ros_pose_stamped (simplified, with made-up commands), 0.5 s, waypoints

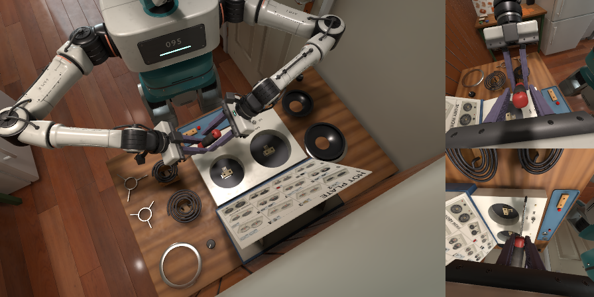R 400 -21 981, 0 66 -75, -100 0 0, 26. L 401 8 1008, 0 -70 -71, -100 0 0, 52. Base. Camera 752 -65 1809, -35 12 -93, 36 93 -1
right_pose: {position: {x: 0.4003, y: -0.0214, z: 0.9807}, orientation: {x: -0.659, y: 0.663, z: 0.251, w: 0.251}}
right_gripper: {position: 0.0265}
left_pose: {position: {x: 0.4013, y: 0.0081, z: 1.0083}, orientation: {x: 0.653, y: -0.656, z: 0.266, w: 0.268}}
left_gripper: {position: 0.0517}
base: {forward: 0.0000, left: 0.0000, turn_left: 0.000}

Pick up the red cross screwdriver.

right_pose: {position: {x: 0.4004, y: -0.0217, z: 0.9810}, orientation: {x: -0.659, y: 0.663, z: 0.252, w: 0.251}}
right_gripper: {position: 0.0218}
left_pose: {position: {x: 0.4019, y: 0.0050, z: 1.0052}, orientation: {x: 0.653, y: -0.656, z: 0.268, w: 0.267}}
left_gripper: {position: 0.0117}
base: {forward: -0.0001, left: 0.0000, turn_left: 0.000}
